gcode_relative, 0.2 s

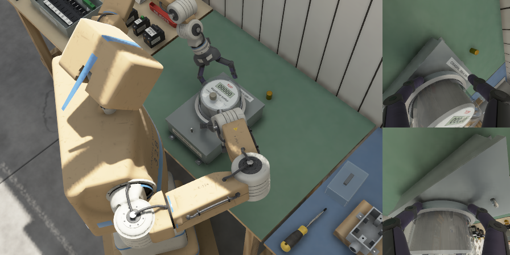R 324 119 101, 6 51 -86, -98 18 3, 88, tips 0 -54 145, 0 50 147. L 374 286 121, 35 -33 -88, 89 -15 42, 86, tips 0 51 146, 0 -52 145. Base. Camera 128 -659 1439, 6 51 -86, 97 -23 -6

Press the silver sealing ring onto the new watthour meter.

T1 G91 G1 X-0.4 Y-6.7 Z4.8 A0.0 B0.0 C0.0 S71.7
T2 G91 G1 X1.5 Y8.1 Z3.8 A0.0 B0.0 C0.0 S72.2
T2 M100 (index) 0.0 1.4 1.3
